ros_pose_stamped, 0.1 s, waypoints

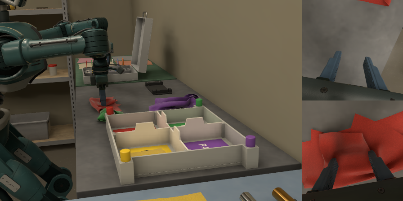R 378 8 16, 0 1 -100, 1 -100 -1, 59. L 398 248 120, -1 0 -100, -100 0 1, 44. Base. Camera 310 -1491 401, 18 95 -25, 98 -19 -4
right_pose: {position: {x: 0.3783, y: 0.0085, z: 0.0162}, orientation: {x: -1.000, y: -0.003, z: -0.001, w: 0.007}}
right_gripper: {position: 0.0593}
left_pose: {position: {x: 0.3980, y: 0.2480, z: 0.1199}, orientation: {x: 0.706, y: -0.708, z: -0.006, w: 0.003}}
left_gripper: {position: 0.0438}
base: {forward: 0.0000, left: 0.0000, turn_left: 0.000}

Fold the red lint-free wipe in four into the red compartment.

right_pose: {position: {x: 0.3784, y: 0.0065, z: 0.0466}, orientation: {x: -1.000, y: -0.008, z: 0.001, w: 0.009}}
right_gripper: {position: 0.0565}
left_pose: {position: {x: 0.3976, y: 0.2475, z: 0.1201}, orientation: {x: 0.703, y: -0.711, z: -0.004, w: 0.001}}
base: {forward: 0.0000, left: -0.0005, turn_left: 0.000}
